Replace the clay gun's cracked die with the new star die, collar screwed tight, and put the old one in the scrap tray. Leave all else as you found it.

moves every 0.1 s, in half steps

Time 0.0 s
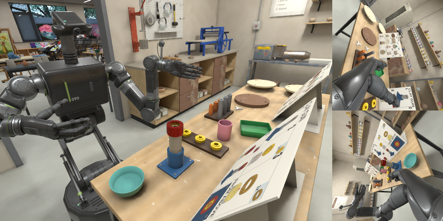C524 R423554373560488579575541449096t515488623i521606624m504606625r487607622l472604602e316598369 L528537451558495419423463448096t515512623i521394624m504394625r487393622l472396602e471608481

R499498502 L499498502
R499492502 L499492502e492494485
R497478503e496478501 L497478505e477480465
R497462503498500499500e495460503 L495462505498500499500e461462450
R497450503e495446503 L495450505e454448448
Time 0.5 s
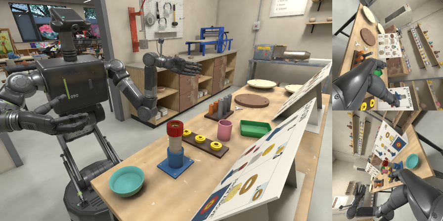C524 R422548373560488579576540448096t515488623i521606624m504606625r487607622l472604602e315594369 L527531452558494418423463448096t515512623i521394624m504394625r487393622l472396602e467604475

R497442505e497440503 L497442503e458434449
R499442502e499440502 L500442502e464432455
R500450502e497446505 L500450502e465440470
R502458501e498450507 L500458502e466446480
R500456502e498450507 L500458502e466446480
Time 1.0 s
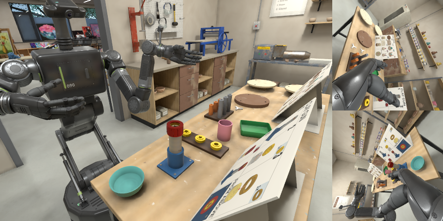C524 R422535373560488579576540448096t515488623i521606624m504606625r487607622l472604602e314580370 L527518452558494419423463448096t515512623i521394624m504394625r487393622l472396602e458588465

R500456502e498450507 L500456502e466444480
R500456502e496450507 L500456500e466444482
R500458502e496450507 L500458502e468444481
R500456502e497450505 L500456502e467438475
R500462502e495454505 L500462500e465440474
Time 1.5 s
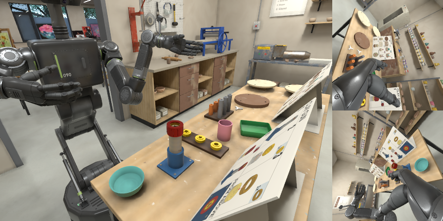C524 R422524373560488579576540448096t515488623i521606624m504606625r487607622l472604602e314567371 L527507452558494418423463448096t515512623i521394624m504394625r487393622l472396602e449573460

R500470500502500501500e494458508 L502472500e459446477
Re495474505 L502488500502500501500e466462478
Le480480485
hold
R502496501
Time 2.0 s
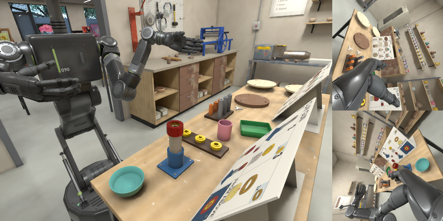C524 R422522373560487579576541449096t515488623i521606624m504606625r487607622l472604602e313561373 L527505451558495418423463448096t515512623i521394624m504394625r487393622l472396602e443565455

hold
hold
B502501501
B509503504
B520507509
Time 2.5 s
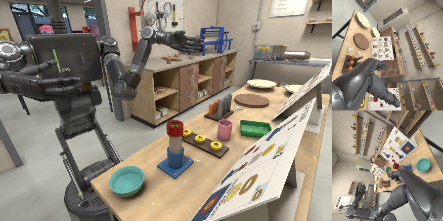C524 R425522373560487579576540449096t515488623i521606624m504606625r487607622l472604602e315561371 L529504452558495419423463447096t515512623i521394624m504394625r487393622l472396602e444564455

B532512515
B543516520
B550519523
B555520525
B557521527
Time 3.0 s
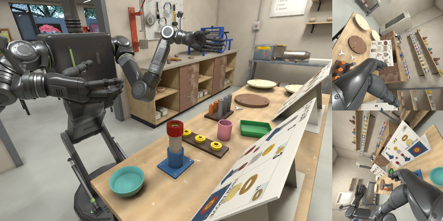C524 R459522365553488584580541456096t515488623i521606624m504606625r487607622l472604602e345561357 L556505453565495424428463441096t515512623i521394624m504394625r487393622l472396602e468564450

B557521527
B553520525
B547518522
B539515518
B529510513
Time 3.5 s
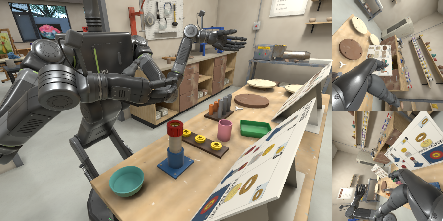C524 R493522361546488588583541463096t515488623i521606624m504606625r487607622l472604602e382561343 L583505456571495429433463436096t515512623i521394624m504394625r487393622l472396602e496564446

B516506508
R490496502
hold
hold
hold
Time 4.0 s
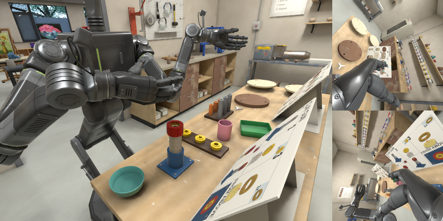C524 R494522362545488588584541463096t515488623i521606624m504606625r487607622l472604602e387561341 L583504458571495430434463435096t515512623i521394624m504394625r487393622l472396602e501564446

hold
hold
hold
hold
hold
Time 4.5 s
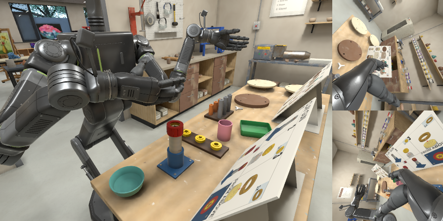C524 R495522361545488588584541463096t515488623i521606624m504606625r487607622l472604602e388561341 L584505457571495430434463435096t515512623i521394624m504394625r487393622l472396602e501564446

hold
Ri501500500m501500500r500484501l500495502
Ri502500500r500456492l502471507
Ri502500500m502500500r502438465l506442491
Rr503452448l507442463
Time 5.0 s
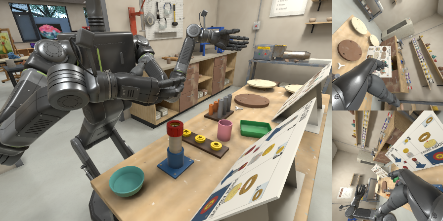C524 R495522361545488588584541463096t515488623i523605624m505606625r488561612l474572608e387561341 L584505457571495430434463435096t515512623i521394624m504394625r487393622l472396602e501564446

Rr502478457l505467455
Rl501493467
Rr500500495l500500489
Rr500500498l501500498
Rr500500498l500500498
Rl500500498 Li501500500m501500500r500516501l500505502
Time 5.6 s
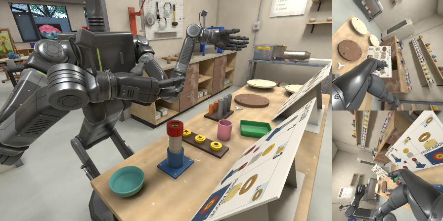C524 R495522361545488588584541463096t515488623i523606624m506606625r490539568l479539562e387561341 L584505457571495430434463435096t515512623i521394624m504394625r487393622l472396602e501564446

Li502500500r500543492l502529507
Rr500501499l500500499 Li502500500m502500500r502562465l506558491
Lr503548448l507558463
Rr500501499 Ll505533455
Ll501507467
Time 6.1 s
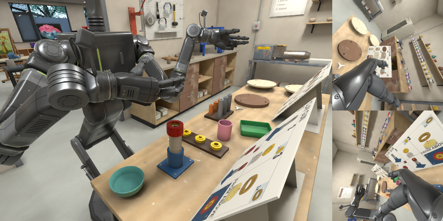C524 R495522361545488588584541463096t515488623i523606624m506606625r490540567l478539560e387561341 L584505457571495430434463435096t515512623i523394624m506394625r490460574l479462573e501564446

Ll500500489
Lr500499495l500500495
R501496504502500500500
R501492506506500500500
R504484507512500499500
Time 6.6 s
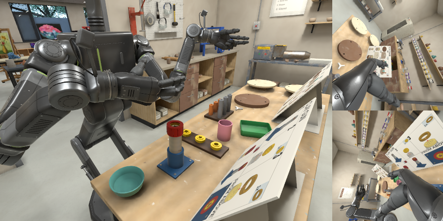C524 R496522362545486588583542464096t515488623i523606624m506606625r490540566l478539560e388561341 L584505457571495430434463435096t515512623i523394624m506394625r490459566l478461560e501564446

R507474511520498499500e507496496
R510464514529498501500e509492494
R512456515537496501500e511492493
R515448517546496503500e516494496
R516442515555494505500e517492496
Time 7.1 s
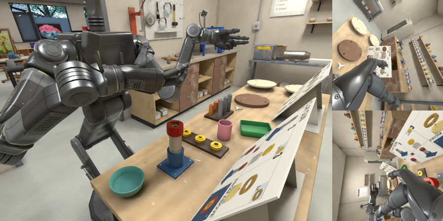C524 R498512364543462582584550479096t515488623i523606624m506606625r490540566l478539560e391560340 L584505457571495430434463435096t515512623i523394624m506394625r490459566l478461560e501564446

R518438514563492505500e519490493
R519436510570488507500e523490492
R520436507577486511500e525488492
R523436502582482516500e527486493
R529440499590480521500e529484493
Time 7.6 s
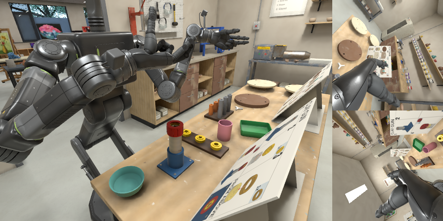C524 R504494364542422548578557524096t515488623i523606624m506606625r490540566l478539560e397557338 L584505457571495430434463435096t515512623i523394624m506394625r490459566l478461560e501564446

R533450494593476524500e531482492
R537462493598472527500
R543472491603470532500
R548484494606468537500
R550500496609468539500
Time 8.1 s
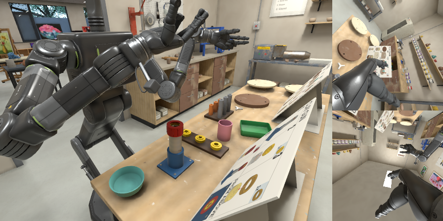C524 R514485360557418491556530577096t515488623i523606624m506606625r490540566l478539560e405551336 L585505457571495430434463435096t515512623i523394624m506394625r490459566l478461560e501564446

R553516499610468542500 L499498502
R555532507613470546500
R555546513611472548500e531464492
R550560520611476548500e532464494
R545568524612484550500e532460494
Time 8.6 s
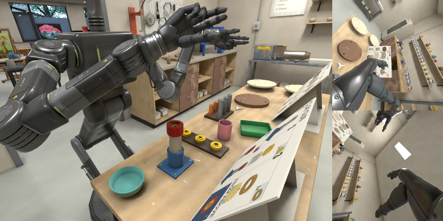C524 R531497359588487455535454581096t515488623i523606624m506606625r490540566l478539560e413543334 L585505457571495430434463435096t515512623i523394624m506394625r490459566l478461560e500564446

R536576530610492553500e532458494
R527578532606502554500e534454496
R516580531601512555500e534452498
R505576528594522553500e535448499
R491572523581530552500e533446500
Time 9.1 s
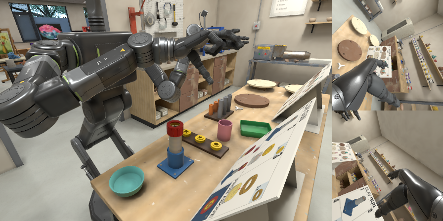C524 R537521367574563476567428517096t515488623i523606624m506606625r490540566l478539560e422532334 L585505457571495430434463435096t515512623i523394624m506394625r490459566l478461560e500564446

R480564519570538550500e531444500
R468558514559542547500e530446505
R461552510551546545500e529448507
R452546508542548543500e524450506
R449538503533550539500e525452510
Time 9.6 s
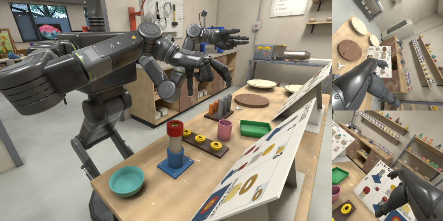C524 R529537371540592496584462462096t515488623i523606624m506606625r490540566l478539560e429519335 L585505457571495430434463435096t515512623i523394624m506394625r490459566l478461560e501564446

R446530499523550535500e521454509
R446522497516546531500e517456508
R445516495509544527500e517462510
R449510494506540523500e515466511
R455504493503534520500e510472508
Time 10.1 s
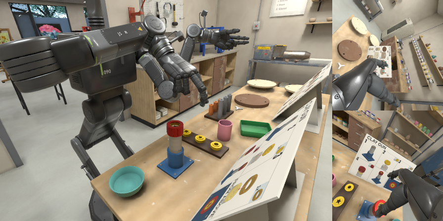C524 R513544371511599502564494423096t515488623i523606624m506606625r490540566l478539560e433509337 L585505457571495430434463435096t515512623i523394624m506394625r490459566l478461560e501564446

R459500492500530516500e511472510
R466498494497526513500e508478506
R472498497499520511500e505482505
R481498499498514509500
R487496499499508504500
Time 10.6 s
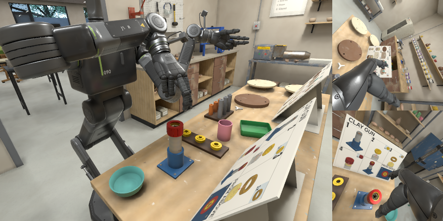C524 R505545369501600501547500412096t515488623i523606624m506606625r490540566l478539560e434504338 L585505457571495430434463435096t515512623i523394624m506394625r490459566l478461560e501565446

hold
hold
R498498500
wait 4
R496496501
hold
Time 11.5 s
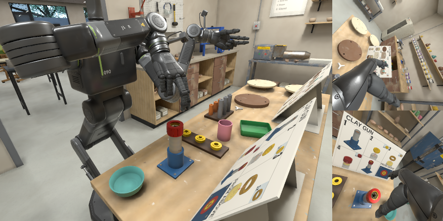C524 R504545369500600500545500411096t515488623i523606624m506606625r490540566l478539560e434504338 L585505457571495430434463435096t515512623i523394624m506394625r490459566l478461560e501564446

hold
R499498502
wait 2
R498502500500504500500t500505501i500491501m500494500e500494502 L496500501503502497500t500495501i501509501m500506500e501508512
R498508500500506500500t500511501i500486501m500489500e503490503 L494502500507506496500t500489501i501514501m500511500e503520528
R499514502500508500500t500511501i501487501m500488500e505490505 L491506498510510491500t500489501i500514500m500512500e508534548
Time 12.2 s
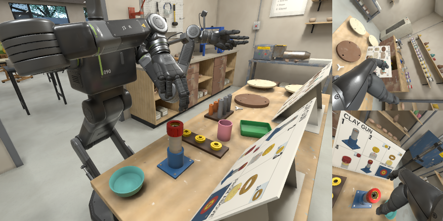C524 R504546369500600500543500409086t515496624i523594625m506598625r490540566l478539560e435503338 L584506457569496428431466436085t515504624i524406625m506402625r490459566l478461560e501566449

R499518502500510500500t500506500i501496500m500490500e508492506 L491510496514514488500t500488500i500511500m500512500e509544562
R499522502500512500500t500505500i500498500m500495500e508494506 L488514495519518487500t500488500i500505500m500512500e511550576
R498522500500512500500t500504501m500499500e508494506 L486512493523520484500t500494500i500506500m500505500e509546586
R498526500500510500500t500512501i499494500m500496500r500500498l501500498e508490506 L483514492523520484500t500494500m500505500e507544595
R498530500500510500500t500503500i500499500m500499500r500500499l501500500e508486508 L483514492523520484500t500496500i500502500m500502500e507540599
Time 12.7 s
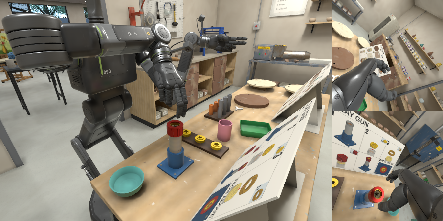C524 R504552369500600500534500406068t515507625i523588626m506590625r490540565l479539559e436501340 L581510455557502418419487443062t515492624i524416625m506414625r490459566l478461560e503578468

R498526500t500507500i500497500m500496500r500500498l501500499e506488507 L485514491525522483500t500488499i500505500m500506499r500500498l501499498e505532602
R498520500t500497499i500501500m501500500r500500501l500500501e503492505 L485514491524522482500t500499500i500501500m500501500r500501500l501500500e503524600
R498510500t500496500i500502500m500501500e502496501 L485514491522522482500r500500501e499518585
R496506501 L483514492523520484500i500498500m500499500r500500501l500500501e498512566
Rt500497500 L488510493519516487500
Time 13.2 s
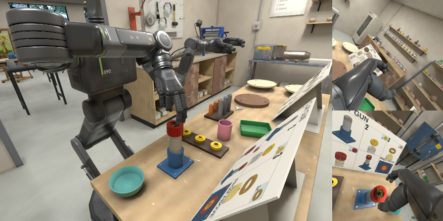C524 R504557369500600500532500405072t515504625i523590626m506590625r490540566l479539560e437499341 L577514452542513410409510459057t515489624i524417625m506416625r490460566l479461560e504584491

R498500499 L490506494514512490500
hold
R498498500500502500500 L496498499
hold
hold
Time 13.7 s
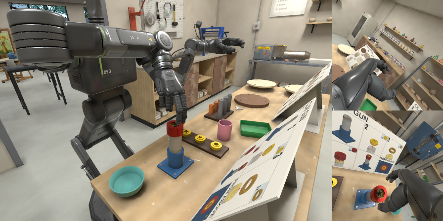C524 R504557369500600500531500405072t515503625i523590626m506590625r490540566l479539560e437499341 L576515451539516409408514463058t515490624i524417625m506417625r490460566l479461560e504584495

hold
hold
hold
L494494500
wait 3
R496506501500506500500t500503500i500497500m500497500e505496505
R496512501500516498500t500507500m500496500r500500499l500500499e513492511
